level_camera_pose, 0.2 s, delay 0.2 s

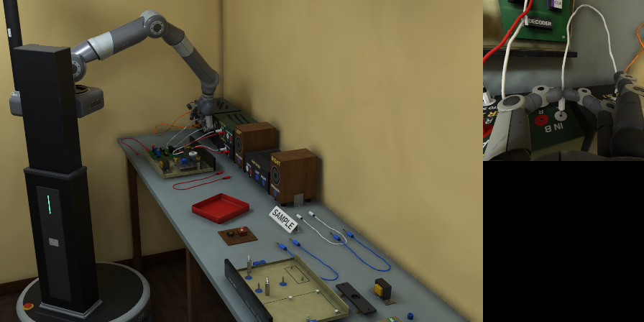R -183 943 2903, -13 95 28, -39 -31 87, 0, tips 0 -13 158, 30 99 174, 0 8 160, -30 100 174. Base. Camera 1860, 0 36 93, 100 0 0
R454736976487595528461469587000t500500500i500500500m500500500r500500500 B500500500

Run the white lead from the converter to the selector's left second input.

R456736977488595529461469587000t500503499i500509495m500497498r500509495
